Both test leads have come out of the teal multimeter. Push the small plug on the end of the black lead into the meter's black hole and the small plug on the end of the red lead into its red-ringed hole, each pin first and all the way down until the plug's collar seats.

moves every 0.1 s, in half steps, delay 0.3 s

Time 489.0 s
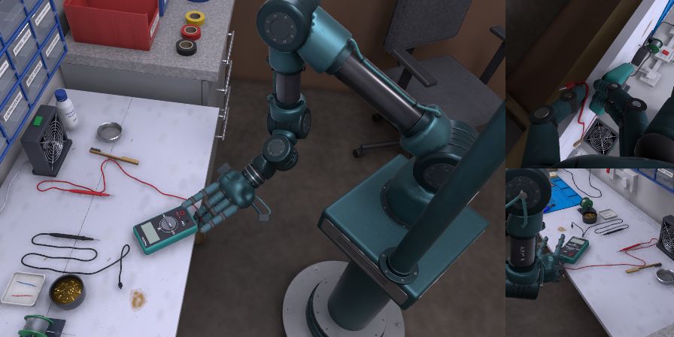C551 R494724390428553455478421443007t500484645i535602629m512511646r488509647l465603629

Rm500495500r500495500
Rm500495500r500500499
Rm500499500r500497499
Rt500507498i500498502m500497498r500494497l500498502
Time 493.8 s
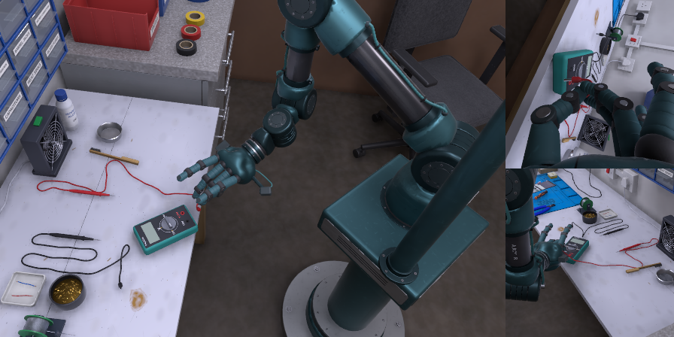C551 R492703393429537441479408468000t500487644i535578645m512495643r488498646l465578645

R483524506482500502500
R490518504488500500500
hold
R498502501498500501500
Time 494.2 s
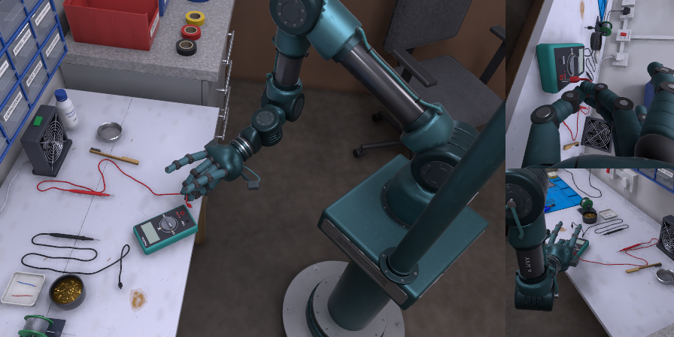C551 R486704395429528436479404482000t500487644i535578645m512495643r488499646l465578645

R500500500
hold
hold
hold
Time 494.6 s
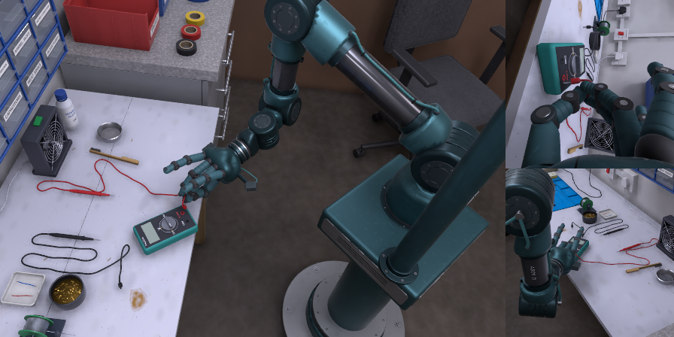C551 R485706395429525435479403486000t500487644i535578645m512495643r488499646l465578645

R497498495
R493496493
R491498489
R492502491
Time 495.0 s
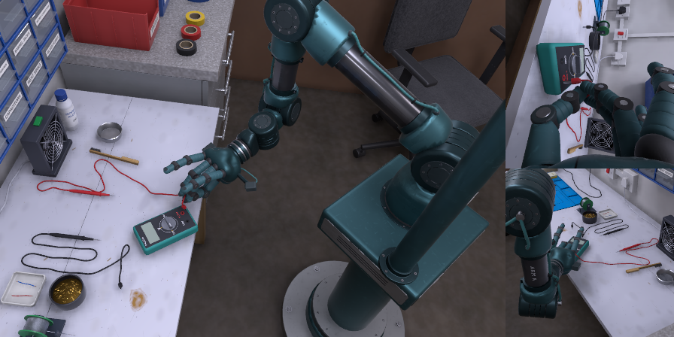C551 R485706395428525435479403486000t500487644i535578645m512495643r488499646l465578645

R495504491
hold
R497502499
hold
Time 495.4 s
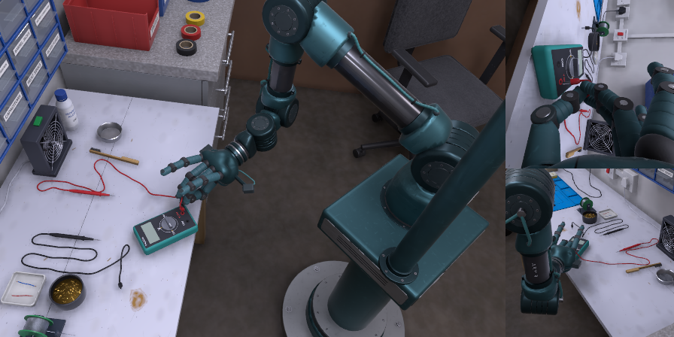C551 R483706393429525435479403486000t500487644i535578645m512495643r488499646l465578645

hold
hold
hold
R501502502
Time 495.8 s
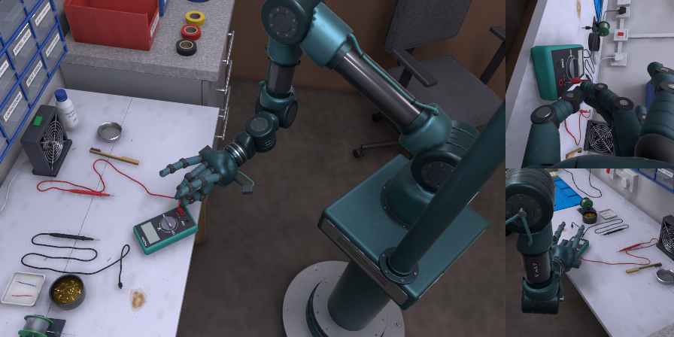C551 R483706393428525435479403486000t500487644i535578645m512495643r488499646l465578645

R503506501
R503508501
hold
R501504502
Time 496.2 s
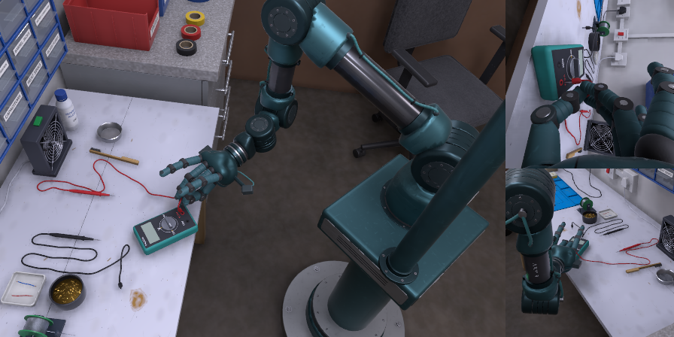C551 R483707393428525435479403486000t500487644i535578645m512495643r488499646l465578645

R501504502
R500504500
hold
hold
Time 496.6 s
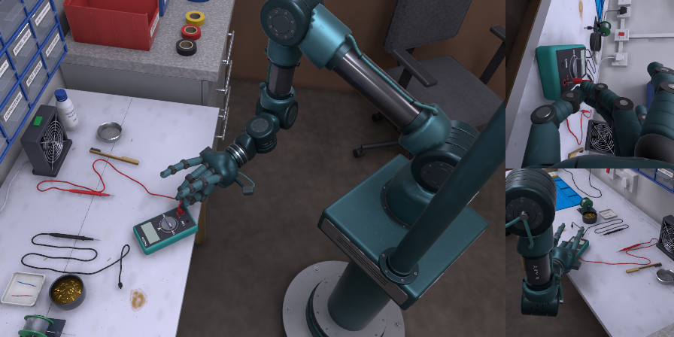C551 R483708393428525435479403486000t500487644i535578645m512495643r488499646l465578645

hold
R500494500
R500490500
R500490500
R501496502
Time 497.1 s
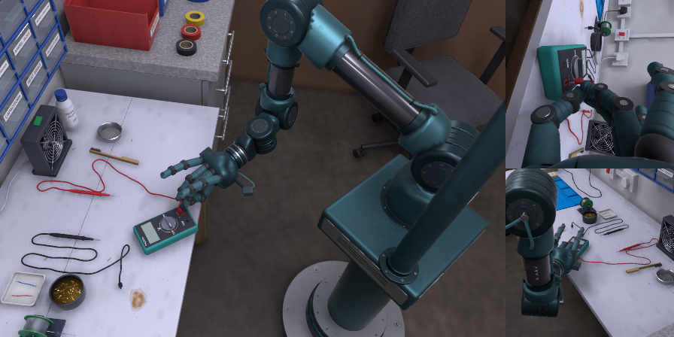C551 R483708393428525435479403486000t500487644i535578645m512495643r488499646l465578645

R503502501
R501506502
R500506500
R501506502
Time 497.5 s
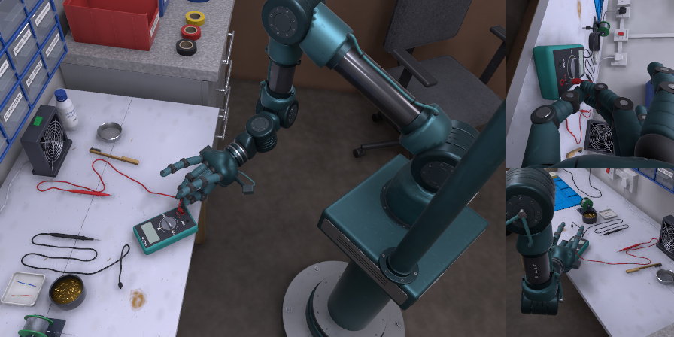C551 R483706393428525435479403486000t500487644i535578645m512495643r488499646l465578645

R503506501
R501506502
R500504500
hold
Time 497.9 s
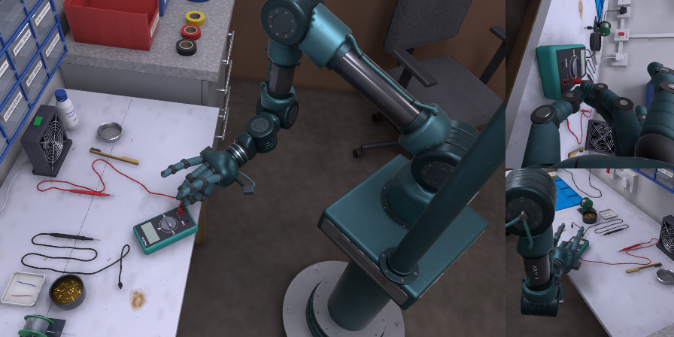C551 R484708393428525435479403486000t500487644i535578645m512495643r488499646l465578645

hold
hold
R503500501
R506500501
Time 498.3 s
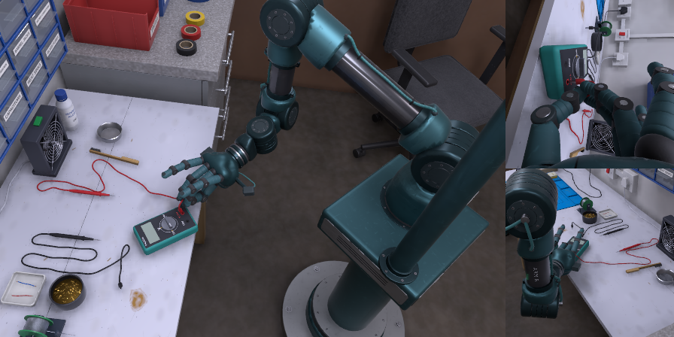C551 R484708393428525435479403486000t500487644i535578645m512495643r488498646l465578645

R506500501
R506500501
R506500501
R506500501
hold
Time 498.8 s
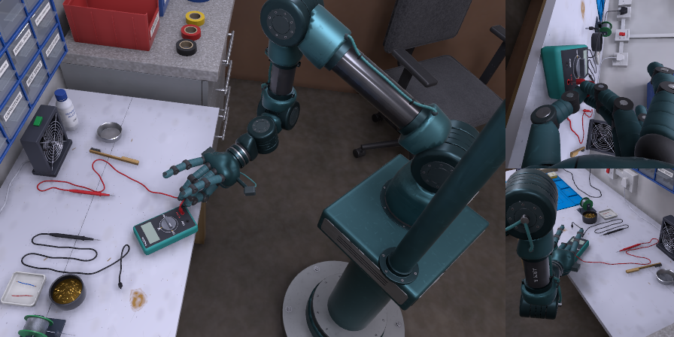C551 R485708393428525435479403486000t500487644i535578645m512495643r488499646l465578645

hold
hold
hold
R498496501
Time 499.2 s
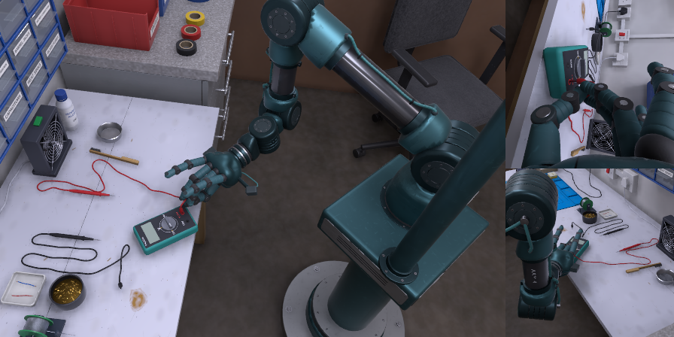C551 R485708394428525435479403486000t500487644i535578645m512495643r488499646l465578645

R497492499
R496490500
R496492500
R496494500
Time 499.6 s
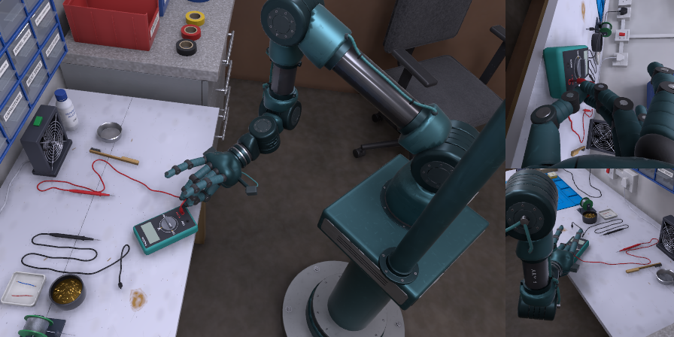C551 R485708394428525435479403486000t500487644i535578645m512495643r488499646l465578645

hold
hold
hold
hold
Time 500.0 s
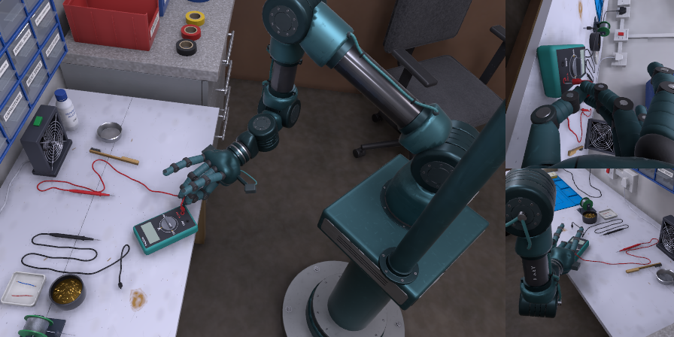C551 R484706394428525435479403486000t500487644i535578645m512495643r488499646l465578645

hold
R500502500
R500504500
R497506499
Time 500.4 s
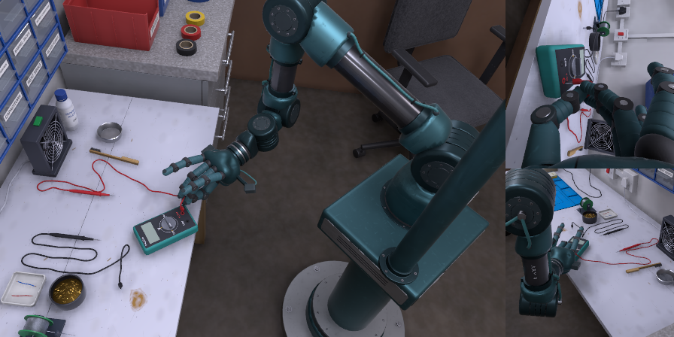C551 R484706394428525435479403486000t500487644i535578645m512495643r488499646l465578645

R497506499
hold
R499504498
hold
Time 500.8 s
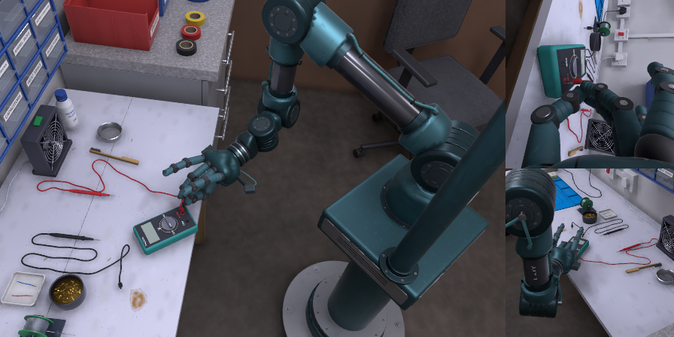C551 R484707394428525435479403486000t500487644i535578645m512495643r488499646l465578645

hold
hold
hold
hold
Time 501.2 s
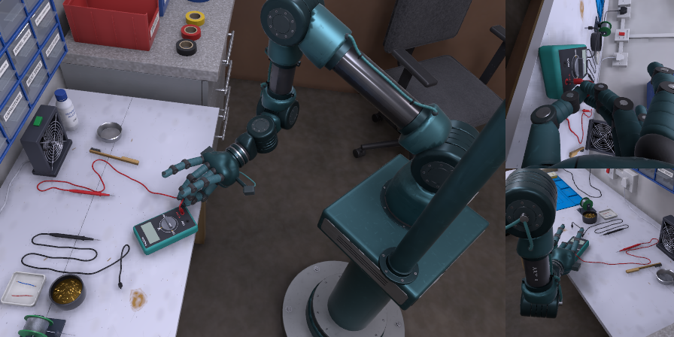C551 R484708393428525435479403486000t500487644i535578645m512495643r488499646l465578645

hold
R500502500
R500504500
R501506502
R502506503
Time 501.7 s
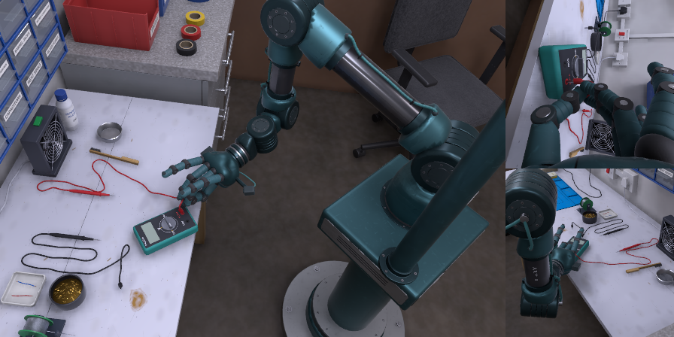C551 R484708393428525435479403486000t500487644i535578645m512495643r488499646l465578645

R504506502
R504504502
hold
hold
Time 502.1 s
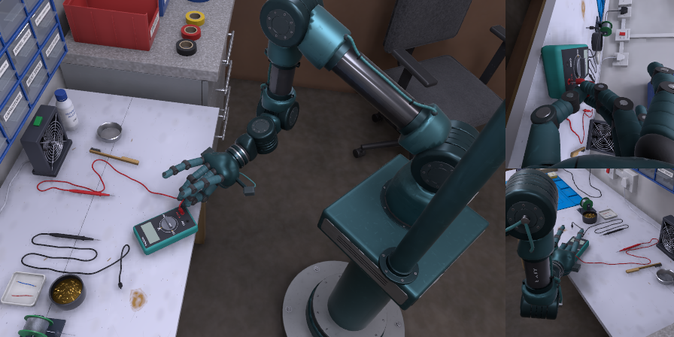C551 R484709394428525435479403486000t500487644i535578645m512495643r488498646l465578645

hold
R498502501
R496502500
R494502499
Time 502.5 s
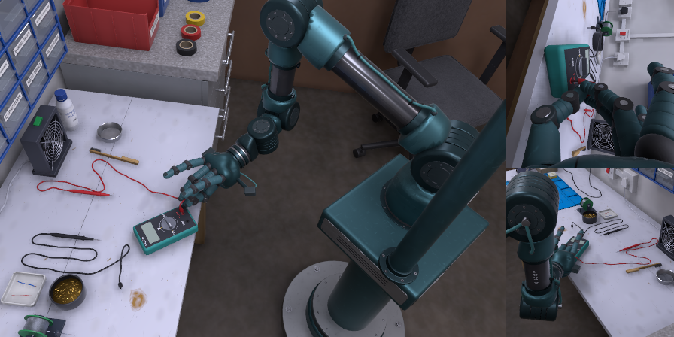C551 R485709394428525435479403486000t500487644i535578645m512495643r488498646l465578645

R494502499
R497504499
R497504499
hold
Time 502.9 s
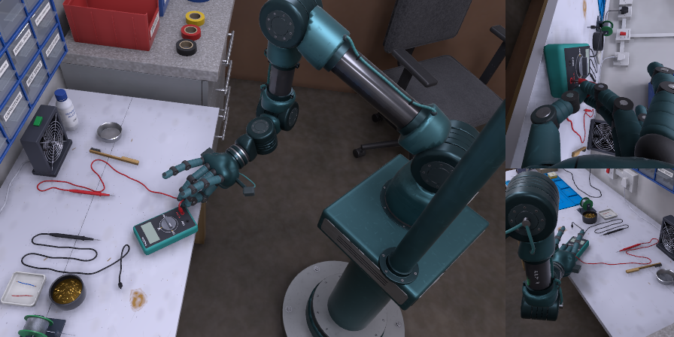C551 R484710394428525435480403486000t500487644i535578645m512495643r488498646l465578645

hold
hold
R503500501
R504498500
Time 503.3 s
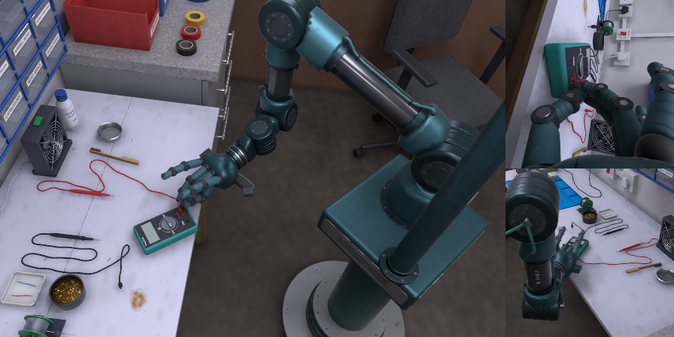C551 R483710394428525435479403486000t500487644i535578645m512495643r488498646l465578645

R506498499
R506498499
hold
hold
hold
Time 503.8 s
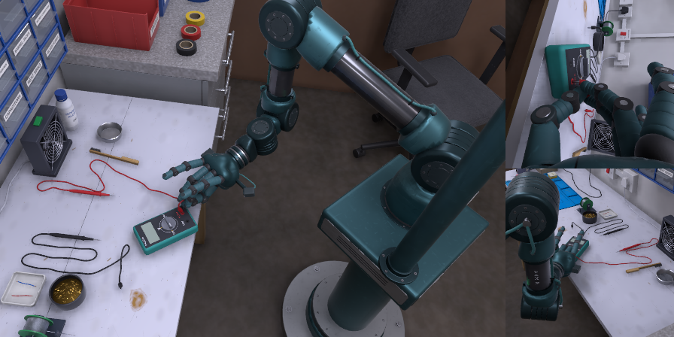C551 R484710394428525435479403486000t500487644i535578645m512495643r488498646l465578645

Rm500504500r500503500
hold
Rm500504501r500503500
Rm500506502r500503500
Rm500506502r500503500
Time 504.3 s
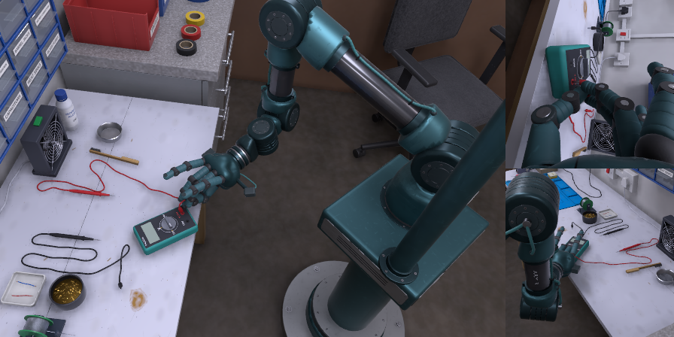C551 R485710394428525435479403486000t500489644i535578645m512498643r488501646l465578645

Rm500506502r500504500
Rm500506501r500504500
Rm500504501r500503500
hold
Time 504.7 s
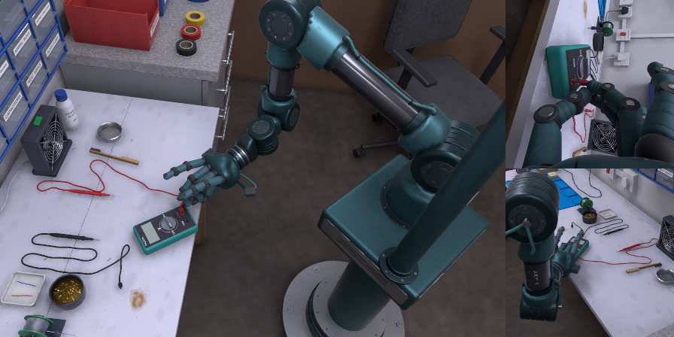C551 R485710394428525435479403486000t500495641i535578645m512505646r488506646l465578645

hold
hold
hold
R498490501504502491500
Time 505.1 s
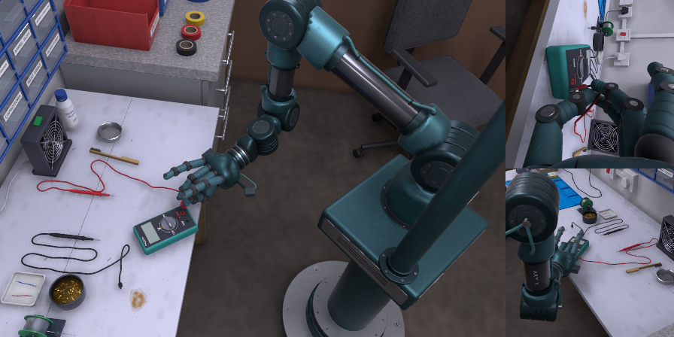C551 R485710394428525435479403486000t500498639i535578645m512509646r488509646l465578645

R498482504507502481500
R494472509510502475500
R492474517513504471500
R489476523514504470500
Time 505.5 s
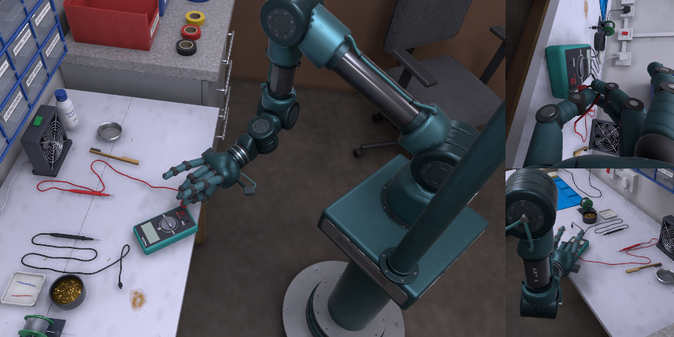C551 R484708394429530436474405484000t500498639i535578645m512509646r488509646l465578645

R487482529515504467500
R484486531515504467500
R482490532513506468500
R482494532514506470500
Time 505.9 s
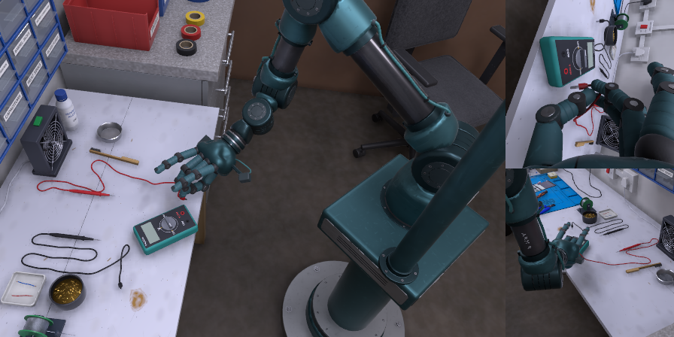C551 R482704398436549441455414477000t500498639i535578645m512509647r488509646l465578645

R484498531516504469500
R485502533515504467500
R484506531513504468500
R486512530513504468500
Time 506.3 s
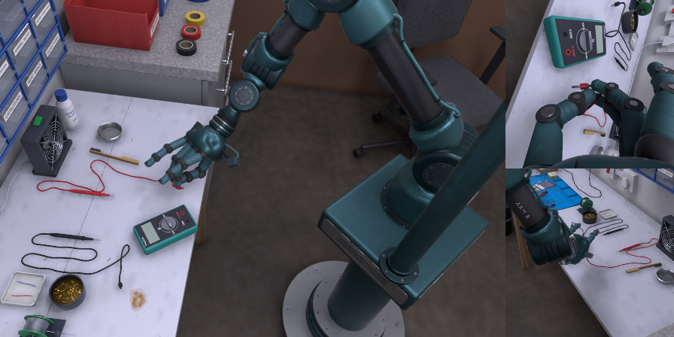C551 R479703405446567448438428471000t500498639i535578645m512509647r488509646l465578645

R485514526514504470500
R487518520514504470500
R490520513514504470500
R494518506512504474500
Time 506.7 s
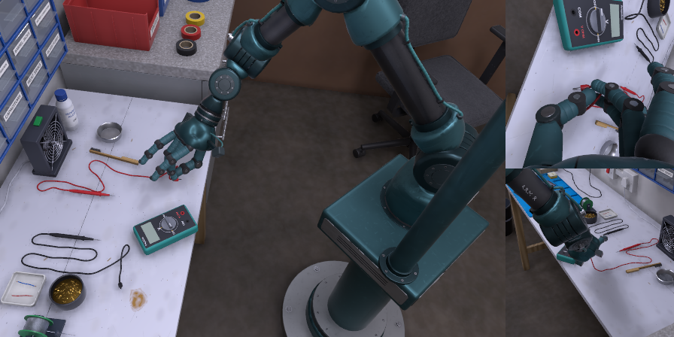C551 R476706411461581456423446467000t500498639i535578645m512509647r488509646l465578645

R497514502511504479500
R498508501506502487500
hold
hold
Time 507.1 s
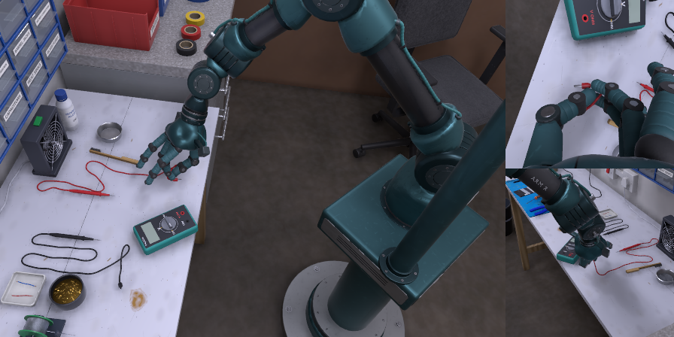C551 R475709413476590464414463465000t500498639i535578645m512509647r488509646l465578645

R500500500
hold
hold
hold
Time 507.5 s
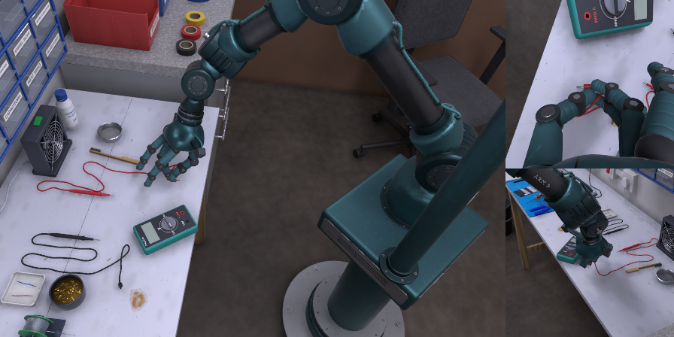C551 R475710413478591466413466465000t500498639i535578645m512509647r488509646l465578645

hold
Rm500503499
hold
Rm500503499
Rm500505500
